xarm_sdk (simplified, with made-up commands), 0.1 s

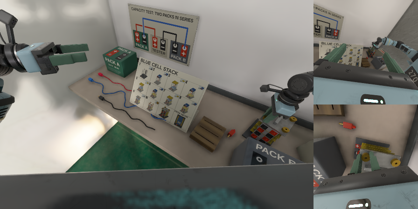R 424 -517 144, 1 0 -100, 88 -48 1, 23. L 455 192 455, 32 -94 -7, -92 -33 23, 110. Base. Camera 95 -2 635, 66 -2 -75, -4 -100 0
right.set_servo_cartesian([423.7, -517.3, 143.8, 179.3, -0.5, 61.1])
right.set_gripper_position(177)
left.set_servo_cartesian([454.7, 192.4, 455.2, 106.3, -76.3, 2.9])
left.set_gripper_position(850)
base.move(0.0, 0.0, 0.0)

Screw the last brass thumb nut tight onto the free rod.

right.set_servo_cartesian([423.7, -517.6, 139.3, 179.3, -0.4, 58.9])
right.set_gripper_position(113)
left.set_servo_cartesian([455.4, 191.9, 455.0, 106.4, -76.2, 2.8])
